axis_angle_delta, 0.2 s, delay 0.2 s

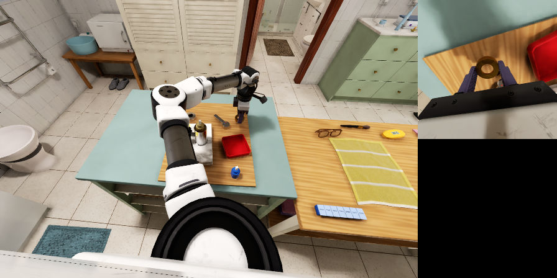R 829 -99 56, -1 0 -100, -100 2 1, 47. Camera 245 6 619, 61 6 -79, 9 -100 0

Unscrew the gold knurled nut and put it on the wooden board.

position: 0.5 -0.4 -2.9; rotation: -0.44 -0.37 -0.82 0.7; gripper: 3.7
